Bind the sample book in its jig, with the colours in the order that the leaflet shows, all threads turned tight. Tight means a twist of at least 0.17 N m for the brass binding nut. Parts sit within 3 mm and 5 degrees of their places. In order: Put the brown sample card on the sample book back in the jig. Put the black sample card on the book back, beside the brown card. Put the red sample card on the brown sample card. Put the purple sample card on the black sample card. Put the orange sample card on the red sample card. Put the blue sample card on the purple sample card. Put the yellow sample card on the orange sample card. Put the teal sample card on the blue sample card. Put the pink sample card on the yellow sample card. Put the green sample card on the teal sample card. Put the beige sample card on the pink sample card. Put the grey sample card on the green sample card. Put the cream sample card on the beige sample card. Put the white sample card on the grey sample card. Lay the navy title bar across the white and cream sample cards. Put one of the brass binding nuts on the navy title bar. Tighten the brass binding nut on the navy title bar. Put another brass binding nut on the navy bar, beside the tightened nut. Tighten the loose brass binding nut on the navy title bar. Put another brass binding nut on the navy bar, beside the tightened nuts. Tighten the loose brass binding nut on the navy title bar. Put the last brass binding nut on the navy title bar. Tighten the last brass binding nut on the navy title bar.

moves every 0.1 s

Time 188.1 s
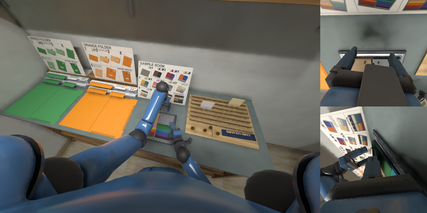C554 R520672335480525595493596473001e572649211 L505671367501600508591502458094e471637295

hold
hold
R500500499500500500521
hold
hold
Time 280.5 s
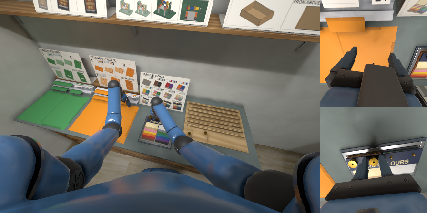C554 R495699358500600500599500486033e531638287 L425684387501600508591502458094e438634304

R500500500500495500500
hold
hold
hold
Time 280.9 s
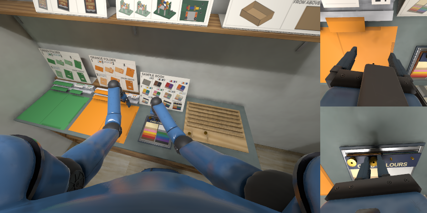C554 R495700358500600500600500490022e531638287 L425684387501600508591502458094e438634304

R500500499500513500500
R500500499500535500500
R500500499500550500500
R500500499500554500500
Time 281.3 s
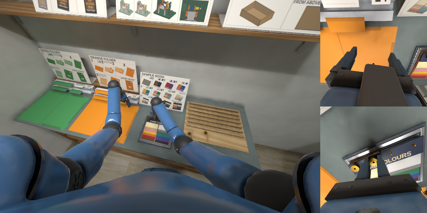C554 R495700358500600500585500447022e531638287 L425684387501600508591502458094e438634304

R500500499500555500500
R500500499500555500500
R500500500500555500500
R500500500500555500500
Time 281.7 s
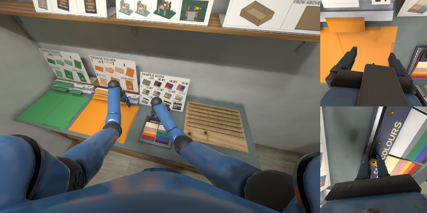C554 R495700358500600500516500401022e531638287 L425684387501600508591502458094e438634304

R500500500500555500500
R499500500500554500500
R499500500500554499500
R500500500500555500500
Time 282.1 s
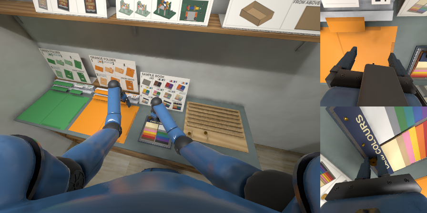C554 R495700358500600500437500422022e531638287 L425684387501600508591502458094e438634304

R500500500500555500500
R500500500499555500500
R500500500500555500500
R500500500500555500500
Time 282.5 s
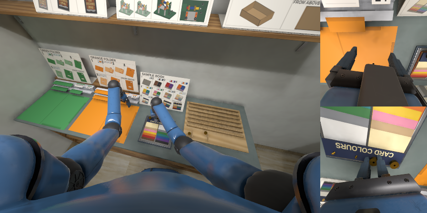C554 R495700358500600500401500486022e531638287 L425684387501600508591502458094e438634304

R500500500500554500500
R500500500500554500500
R500500500500555500500
R500500500500555500500
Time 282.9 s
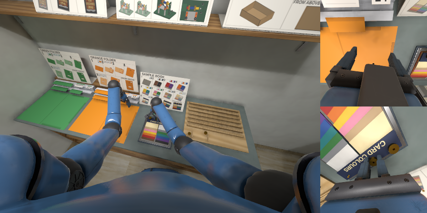C554 R495700358500600500423500564022e531638286 L425684387501600508591502458094e438634304

R500500500500555500500
R500500500500555500500
R501500500500555500500
R501500500500555500500
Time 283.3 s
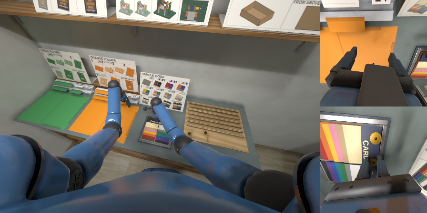C554 R495700358500600500498500600022e531638287 L425684387501600508591502458094e438634304

R501500500500555500500
R500500500500554500500
R500500500500542500500
R500500499500520500500
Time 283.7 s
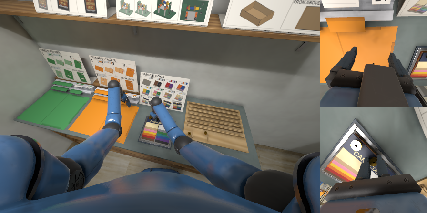C554 R495700358500600500571500570022e531638287 L425684387501600508591502458094e438634304

hold
hold
hold
R500500499500500500511
hold
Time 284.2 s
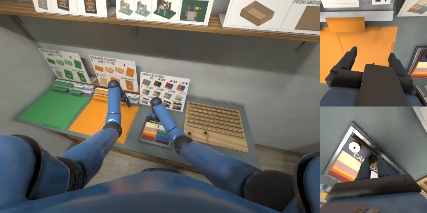C554 R495700358500600500578500563022e531638286 L425684387501600508591502458094e438634304

hold
R500500500
R500499500500487500500
R500499500500465500500
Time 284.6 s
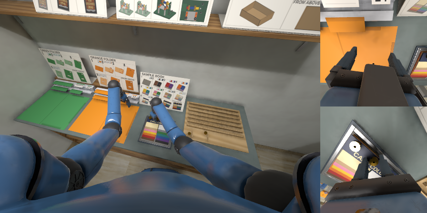C554 R495700358500600500572500569033e531638287 L425684387501600508591502458094e438634304

R500499500500450500500
R500500500500446500500
R500500500500445500500
R500499500500445500500
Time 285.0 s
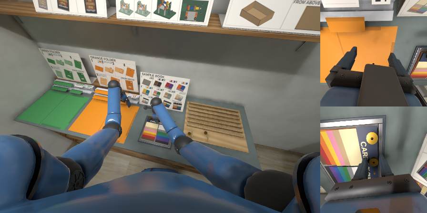C554 R495700358500600500500500600033e531638286 L425684387501600508591502458094e438634304

R500499500500445500500
R500499500500446500500
R500500500499446500500
R501500500499445500500
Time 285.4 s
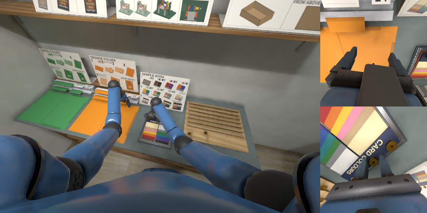C554 R495700358500600500426500567033e531638287 L425684387501600508591502458094e438634304

R501499500500445501500
R500499499500446501500
R500499499500445500500
R500499500500445500500
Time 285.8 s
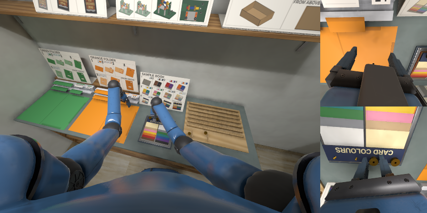C554 R495700358500600500401500488033e531638287 L425684387501600508591502458094e438634304

R500500500500446500500
R500500500501445500500
R500500500501445500500
R500499500500446500500
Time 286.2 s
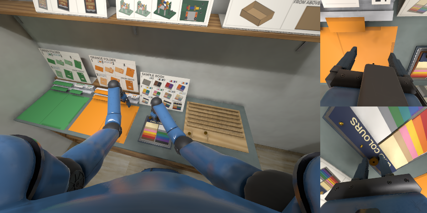C554 R495700358500600500443500418033e531638286 L425684387501600508591502458094e438634304

R500499500500445500500
R500499500500445500500
R500500499500446500500
R500500499500445500500
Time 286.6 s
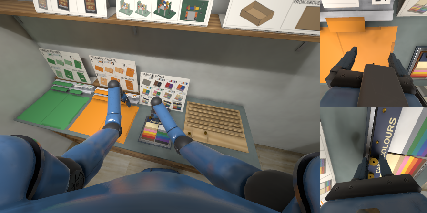C554 R495699358500600500523500403033e531638287 L425684387501600508591502458094e438634304

R500499500500445500500
R500499500500446500500
R500499500500445500500
R500500500500445500500
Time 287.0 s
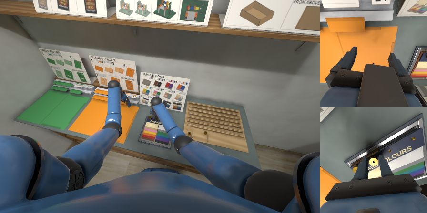C554 R495699358500600500583500444033e531638287 L425684387501600508591502458094e438634304

R500500500500458501479
R500499499500481501500
hold
R500500500
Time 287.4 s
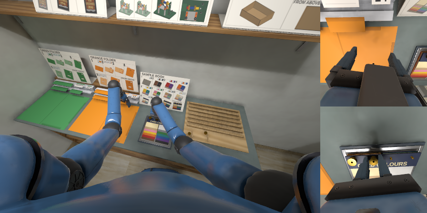C554 R495699358500600500599500489023e531638287 L425684387501600508591502458094e438634304

R500500500500500500500
hold
R500500500500512500500
R500500500500535499500
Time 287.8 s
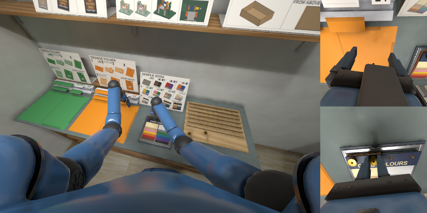C554 R495699358500600500598500482022e531638287 L425684387501600508591502458094e438634304

R500500500500550499500
R500500500500554500500
R500500500500555499500
R500500500500555499500
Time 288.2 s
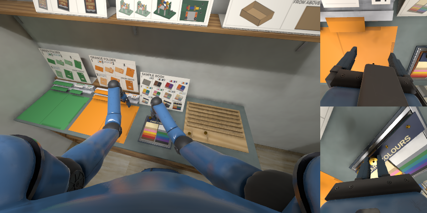C554 R495699358500600500555500417022e531638287 L425684387501600508591502458094e438634304

R500500500500555500500
R500500500500555500500
R500500500500554500500
R500500500500554500500
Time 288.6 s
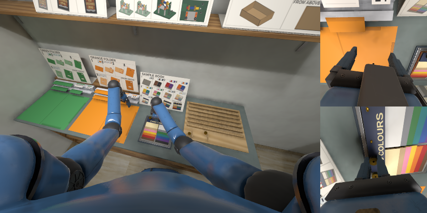C554 R495699358500600500474500403022e531638287 L425684387501600508591502458094e438634304

R500500500500555500500
R500500500500555500500
R500500500500555500500
R500500500499555500500
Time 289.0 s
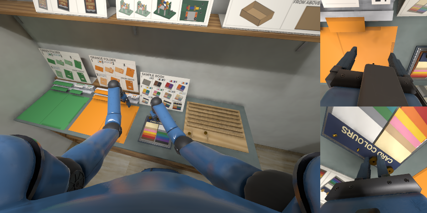C554 R495699358500600500411500455022e531638287 L425684387501600508591502458094e438634304

R500501500499555500500
R500501500500555500500
R500501500500555500500
R500501500500554500500
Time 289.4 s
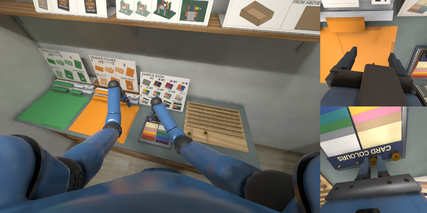C554 R495699358500600500407500538022e531638287 L425684387501600508591502458094e438634304

R500501500500554500500
R500501500500555500500
R500501500500555500500
R500501500500555500500
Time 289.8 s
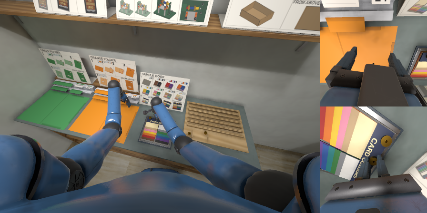C554 R495699358500600500466500594022e531638287 L425684387501600508591502458094e438634304

R500501500500555500500
R500501500500555500500
R500501500499554500500
R500501500499554500500
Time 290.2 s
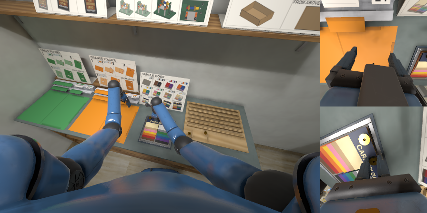C554 R495699358500600500548500588022e531638287 L425684387501600508591502458094e438634304

R500501500500542500500
R500501500500520500500
hold
hold
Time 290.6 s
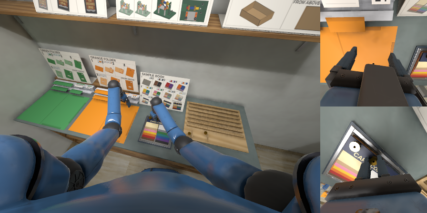C554 R495699358500600500578500563022e531638287 L425684387501600508591502458094e438634304

hold
R500501500500500500511
hold
hold
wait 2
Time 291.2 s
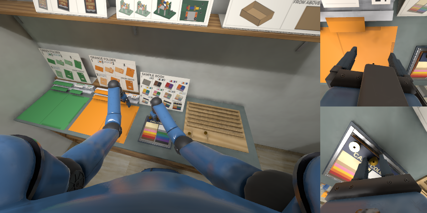C554 R495700358500600500578500563033e531638287 L425684387501600508591502458094e438634304

hold
R500499500500496500500
R500499500500476500500
R500499499500455500500
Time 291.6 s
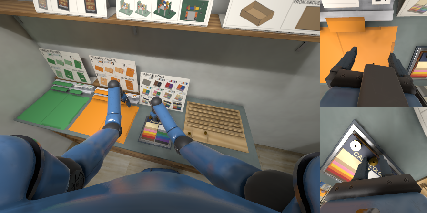C554 R495700358500600500567500574033e531638287 L425684387501600508591502458094e438634304

R500500499500447500500
R500500500500446500500
R500500500500445500500
R500499500500445500500
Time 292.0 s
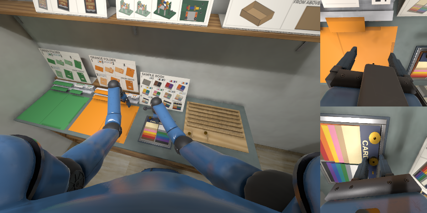C554 R495700358500600500501500600033e531638287 L425684387501600508591502458094e438634304

R500499500500445500500
R500500500500446501500
R500500500500446501500
R500500500500445500500
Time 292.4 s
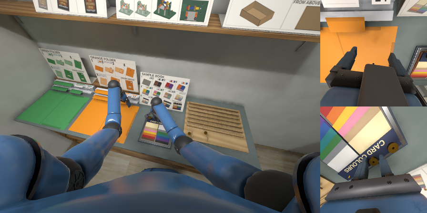C554 R495700358499600500419500559033e531638287 L425684387501600508591502458094e438634304

R500500499500445500500
R500499499500445500500
R500499500500446500500
R500500500500446500500
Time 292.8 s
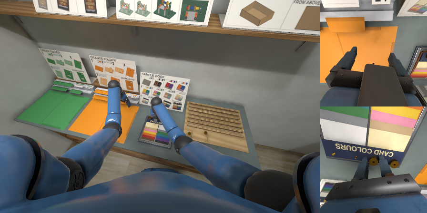C554 R495699358500600500402500478033e531638287 L425684387501600508591502458094e438634304

R500500500500445500500
R500500500500445500500
R500499500500445500500
R500499499501445500500
